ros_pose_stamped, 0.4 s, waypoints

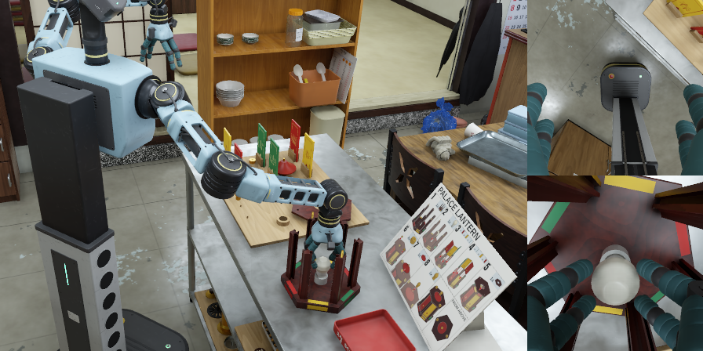R 160 -684 100, 0 0 -100, -51 86 0, 36, tips 19 -26 131, 19 26 131, -19 26 131, -19 -26 131. L 441 92 442, 0 0 -100, 0 -100 0, 112, tips 19 66 131, 19 -66 131, -19 -66 131, -19 66 131. Base. Camera -1039 -1109 1126, 76 40 -52, 49 -87 5
right_pose: {position: {x: 0.1602, y: -0.6843, z: 0.1000}, orientation: {x: 0.265, y: -0.964, z: 0.000, w: 0.001}}
right_gripper: {position: 0.0359}
right_thumb: {thumb_x: 0.0187, thumb_y: -0.0262, thumb_z: 0.1309}
right_index: {index_x: 0.0186, index_y: 0.0259, index_z: 0.1309}
right_middle: {middle_x: -0.0186, middle_y: 0.0257, middle_z: 0.1307}
right_ring: {ring_x: -0.0186, ring_y: -0.0261, ring_z: 0.1312}
left_pose: {position: {x: 0.4408, y: 0.0919, z: 0.4419}, orientation: {x: -1.000, y: 0.000, z: 0.001, w: 0.001}}
left_gripper: {position: 0.1117}
left_thumb: {thumb_x: 0.0186, thumb_y: 0.0661, thumb_z: 0.1310}
left_index: {index_x: 0.0186, index_y: -0.0661, index_z: 0.1311}
left_middle: {middle_x: -0.0186, middle_y: -0.0661, middle_z: 0.1310}
left_ring: {ring_x: -0.0186, ring_y: 0.0661, ring_z: 0.1310}
base: {forward: 0.0000, left: 0.0000, turn_left: 0.000}

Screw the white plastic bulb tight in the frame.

right_pose: {position: {x: 0.1602, y: -0.6842, z: 0.0999}, orientation: {x: 0.703, y: -0.712, z: 0.001, w: 0.000}}
right_gripper: {position: 0.0365}
right_thumb: {thumb_x: 0.0187, thumb_y: -0.0264, thumb_z: 0.1310}
right_index: {index_x: 0.0186, index_y: 0.0267, index_z: 0.1313}
right_middle: {middle_x: -0.0186, middle_y: 0.0264, middle_z: 0.1308}
right_ring: {ring_x: -0.0186, ring_y: -0.0265, ring_z: 0.1311}
left_pose: {position: {x: 0.4407, y: 0.0919, z: 0.4419}, orientation: {x: -1.000, y: 0.000, z: 0.000, w: 0.000}}
base: {forward: -0.0005, left: -0.0003, turn_left: 0.000}
